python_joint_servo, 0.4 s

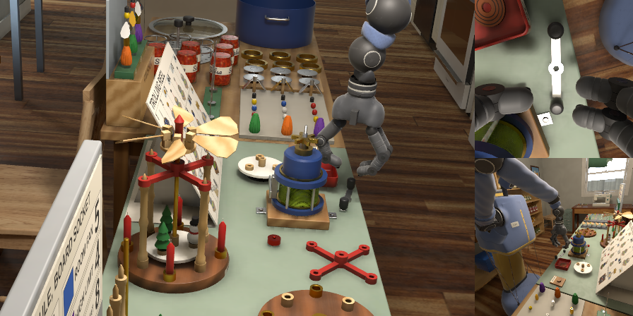R joints 126 20 -114 128 -62 20 29, 555 -2 81, 1 0 -100, -97 23 -1, 37, tips 0 -31 159, 15 29 160, -15 29 161. Torso joints 503. Base. Camera 643 1600 807, 9 -91 -41, -99 -13 7
arm.servo_j([2.199, 0.352, -1.985, 2.233, -1.077, 0.343, 0.504])
arm.gripper.move(0.037)
arm.move_thumb(0.000, -0.031, 0.159)
arm.move_index(0.015, 0.029, 0.160)
arm.move_middle(-0.015, 0.029, 0.161)
torso.move(0.503)
base.move(0.000, 0.000, 0.000)

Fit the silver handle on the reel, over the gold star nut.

arm.servo_j([2.158, 0.341, -2.021, 2.249, -1.052, 0.275, 0.451])
